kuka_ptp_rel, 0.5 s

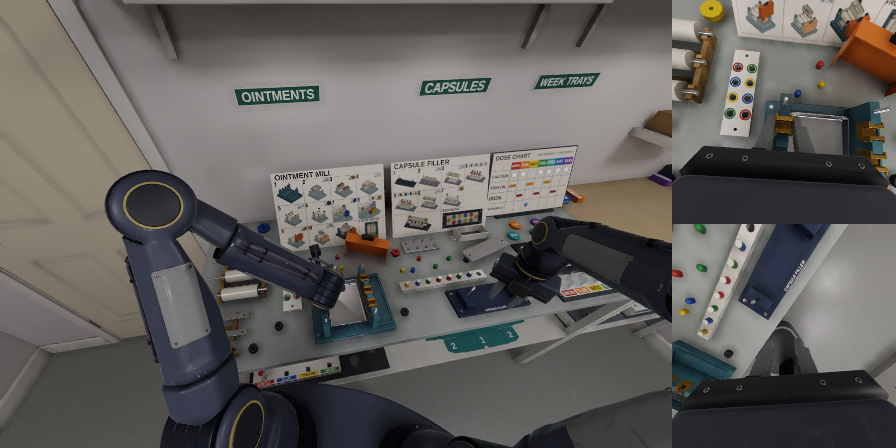R joints -2 13 -17 102 -18 61 24, 410 -340 174, 0 0 -100, -50 -87 0, 30. L joints 3 34 37 132 -95 60 124, 415 127 99, 52 20 -83, 36 -93 0, 23. Torso joints 587. Base. Camera 54 14 706, 71 13 -69, 18 -98 0

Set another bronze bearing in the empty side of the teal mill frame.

L: PTP_REL {A1 -0.18, A2 1.90, A3 -1.09, A4 0.25, A5 -2.46, A6 0.19, A7 2.13}
L: GRIP(0.5)
